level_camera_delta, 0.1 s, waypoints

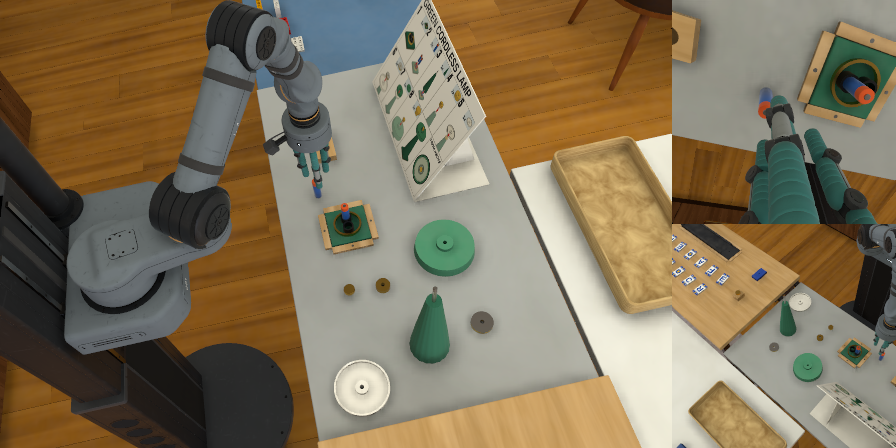R -154 1130 840, 0 100 0, 95 0 -32, 40. Camera 1244, -8 85 52, 100 10 0

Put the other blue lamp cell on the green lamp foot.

R487507516500501500500
